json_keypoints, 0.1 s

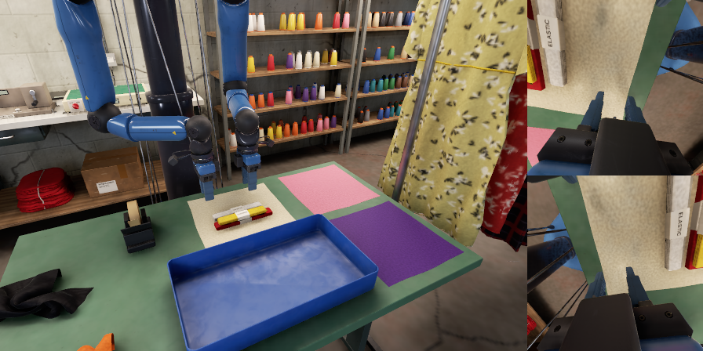R 273 19 33, 0 1 -100, 100 0 0, 39. L 275 168 32, 0 0 -100, -100 0 0, 40. Base. Camera 1084 -148 548, -79 36 -49, 42 91 -1
{"right": {"points": [273.3, 18.5, 153.2, 243.6, 19.3, 33.2, 302.9, 19.1, 33.2]}, "left": {"points": [274.2, 168.4, 151.9, 244.5, 168.5, 31.8, 304.7, 168.5, 32.0]}, "base": [0.0, 0.0, 0.000]}

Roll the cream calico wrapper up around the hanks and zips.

{"right": {"points": [274.9, 18.3, 148.4, 245.2, 19.1, 28.4, 304.5, 18.9, 28.4]}, "left": {"points": [275.9, 169.2, 146.5, 246.2, 169.3, 26.4, 306.4, 169.3, 26.6]}, "base": [0.2, -0.1, 0.000]}
